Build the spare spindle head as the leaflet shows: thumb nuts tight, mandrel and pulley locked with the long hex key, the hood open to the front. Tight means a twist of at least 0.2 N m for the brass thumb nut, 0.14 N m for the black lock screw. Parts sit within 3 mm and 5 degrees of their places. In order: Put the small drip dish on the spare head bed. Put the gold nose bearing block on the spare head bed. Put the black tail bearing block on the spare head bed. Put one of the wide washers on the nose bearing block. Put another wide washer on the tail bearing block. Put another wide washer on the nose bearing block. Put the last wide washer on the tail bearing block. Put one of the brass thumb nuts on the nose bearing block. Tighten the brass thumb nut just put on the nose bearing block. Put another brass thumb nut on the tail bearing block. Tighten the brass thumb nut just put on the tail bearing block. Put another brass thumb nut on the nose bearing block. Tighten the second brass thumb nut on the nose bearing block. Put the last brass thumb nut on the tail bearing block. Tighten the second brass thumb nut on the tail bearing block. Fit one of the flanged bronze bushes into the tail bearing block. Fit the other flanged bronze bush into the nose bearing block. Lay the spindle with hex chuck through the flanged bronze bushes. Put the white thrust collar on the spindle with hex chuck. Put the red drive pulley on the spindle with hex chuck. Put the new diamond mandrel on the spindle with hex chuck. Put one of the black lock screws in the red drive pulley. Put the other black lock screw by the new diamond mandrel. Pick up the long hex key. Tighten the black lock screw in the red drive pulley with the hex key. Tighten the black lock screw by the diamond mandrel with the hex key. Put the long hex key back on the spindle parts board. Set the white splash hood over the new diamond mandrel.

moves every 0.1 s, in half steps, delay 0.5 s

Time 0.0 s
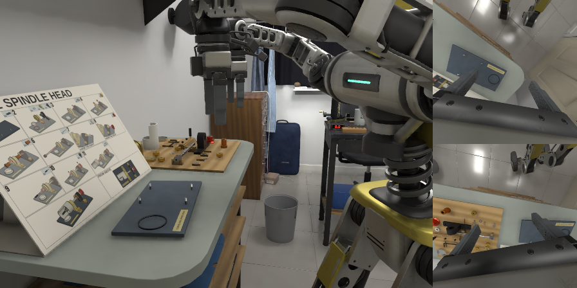C515 R515532496500600500518500402110e571488540 L500527410500600500518500402110e531481345

hold
L497502500501500501500
L490506498504504504500
L477514497508508511500
L462524495514512520500
L449532494519518529500
L441534491524524536500e502548442
L437530489525530546500e508558431
L437524489525534554500e515562427
L445514492525540560500e525564423
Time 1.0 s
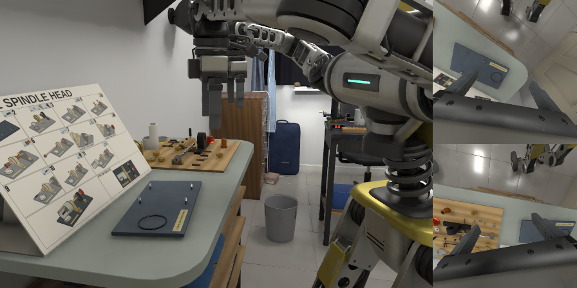C515 R515532496500600500518500402110e571488540 L496529410494600505514505401110e531482344

L459504492522544565500e534568423
L478492491519544571500e545570420
L502480493514544575500e552566424
Re501496499 L526470495510544574500e559560432
L545466498506544572500
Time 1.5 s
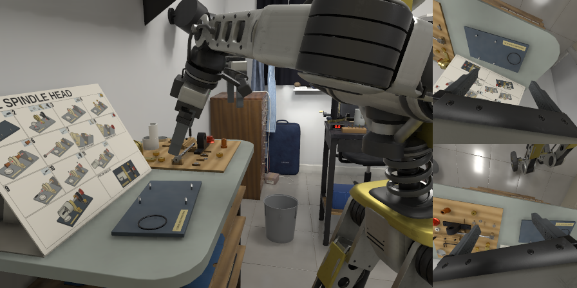C515 R515532496500600500518500402110e571488540 L480537407461587531481526405110e532495328

L559466498503540569500
L569470500502536562500
L571472504501530552500
L565478504499524542500
L551484504500518531500
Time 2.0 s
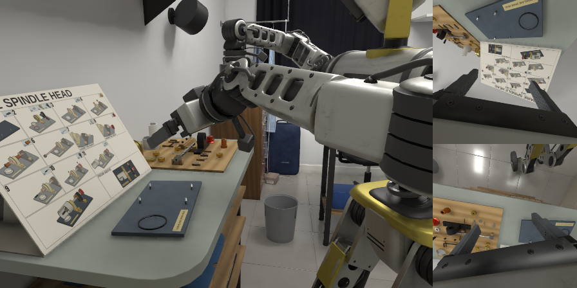C515 R515532496500600500518500402110e571488540 L479534405437550560436511424110e545512308

L533490502500512520500
L514496500500506508500
hold
hold
hold
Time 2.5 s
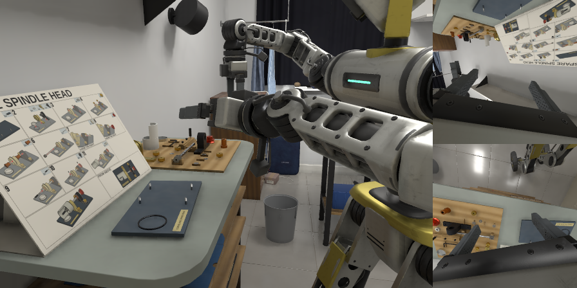C515 R515532496500600500518500402110e571488540 L496526406442516580420472447110e560521297

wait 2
L500496500499502504500
L501486499500504511500
L504476496500506520500
L510466496498508530500
L516456496497512540500
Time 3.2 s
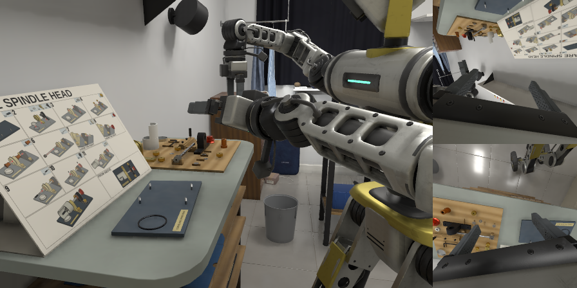C515 R515532496500600500518500402110e571488540 L500525406445511583420465452110e563522295

L523452495495516549500
L531452492491518556500
L544458494486522563500e523490486
L554470492479526568500e526492486
L561490488472530569500e527490488
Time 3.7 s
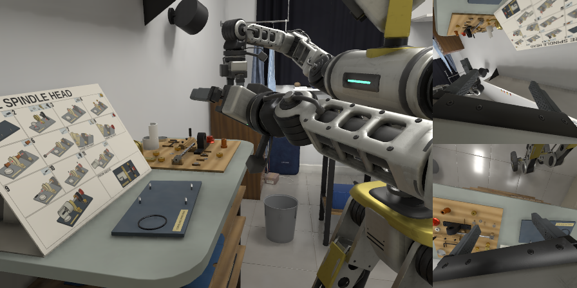C515 R515532496500600500518500402110e571488540 L502519405449502586425450456110e564521295

L565510484466532572500e528492489
L565532478458534571500e530492488
L558558468448534570500e530486488
L547578451441532566500e533490491
L535592435434530558500e534488489
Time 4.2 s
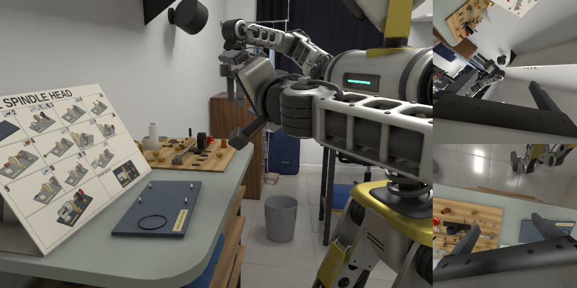C515 R515532496500600500518500402110e571488540 L513509403470491595458412478110e569519292

L521600415428528553500e533486491
L509600397426524544500e534488492
L498590380423520536500e528488495
L491578367422514529500e527490496
L487562360425508523500
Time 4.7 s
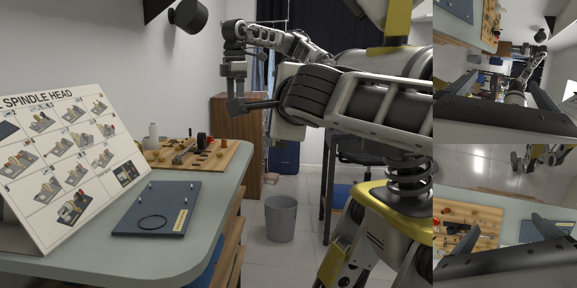C515 R515532496500600500518500402110e571488540 L528522394496526597520405526110e578516288

L487546360429504516500
L489528365436500512500
L495514377445496506500
L502504393452494502500
L503498411460494502500
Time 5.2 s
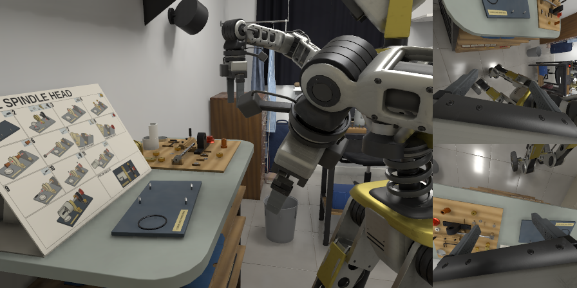C515 R515532496500600500518500402110e571488540 L529546363493581559555454570110e587513286

L502494434469496502500
L504494455479496501500
L502496476489498500500
hold
hold
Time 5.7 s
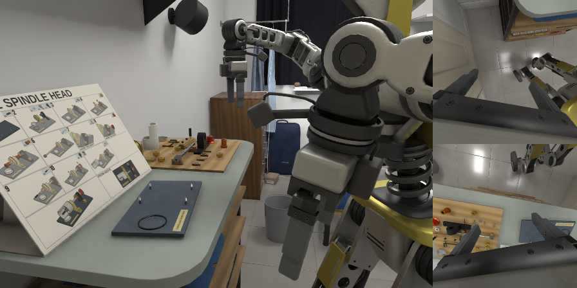C515 R515532496500600500518500402110e571488540 L527551330486598511556499583110e594511285

hold
hold
hold
R500502500500502500500
R499506501499508501500
R494512503496516501500e500518506
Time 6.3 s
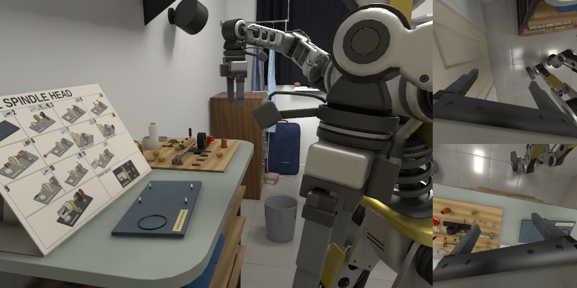C515 R515532496500600500518500402110e571488540 L528550322485599497554510584110e595510285

R491518503494522503500e497532508
R489524500494528503500e496538510
R487528496494532503500e491540508
R485532490493534501500e484544507
R480534486493536501500e477550505
R476534478494536503500e469550502
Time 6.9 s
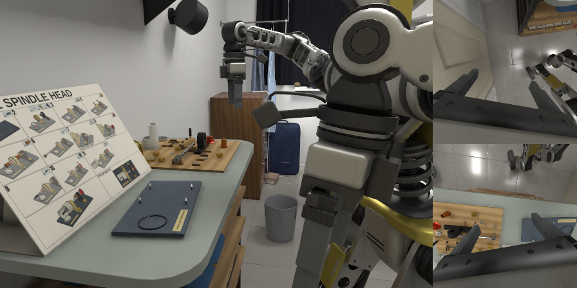C515 R514534496499600499512499401110e571489540 L528550322485599498554510584110e595510285

R475530471497534503500e465542498
R474528467497532503500
R475524466499530504500
R475518466500528506500e458526491
R476514467501526504500 Le497502500
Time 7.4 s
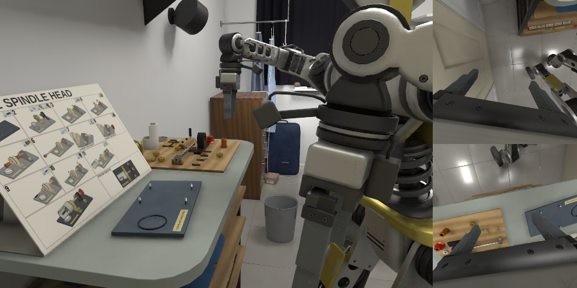C515 R510542494496600493479492403110e568501542 L528550322485599497554510584110e595510285

R476510470501522504500
R479508476503518506500e468506490
R483502480503514506500
R490500487501510504500e485482496
R494504491501504501500 L500502500
